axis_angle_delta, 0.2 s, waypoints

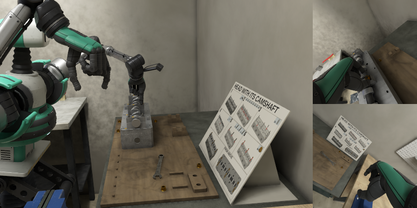R 348 -347 1215, 0 0 -100, 100 1 0, 30, tips 15 16 125, 15 78 126, 6 44 74, -10 40 66, -22 39 59. L 462 279 1010, 0 5 -100, -1 -100 -5, 3, tips 15 -34 125, 16 -60 126, 6 -44 74, -10 -40 66, -22 -39 59. Base. Camera 466 -1036 1341, 5 97 -26, 100 -6 -5

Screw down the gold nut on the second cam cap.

right position: 0.0 0.0 0.0; gripper: 3.0; thumb: 0.0 0.0 0.0; middle: 0.0 0.0 0.0; ring: 0.0 0.0 0.0; little: 0.0 0.0 0.0
left position: 0.1 0.2 -0.1; rotation: -0.01 0.01 -1.00 19.4; gripper: 0.1; thumb: 0.1 -1.0 -0.4; index: 0.1 1.1 -0.4; middle: 0.0 0.0 -0.3; ring: 0.0 0.0 -0.3; little: 0.1 0.0 -0.2
